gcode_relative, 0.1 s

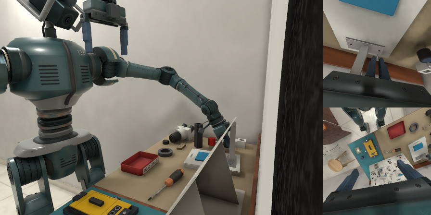R 351 13 483, 0 0 -100, 0 100 0, 110. L 558 507 69, 48 14 -86, -29 96 0, 10. Base. Camera 829 -347 418, -61 77 -18, 79 62 -2

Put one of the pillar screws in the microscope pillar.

T2 G91 G1 X0.7 Y1.3 Z-5.5 A0.2 B0.1 C-0.3 S0.0
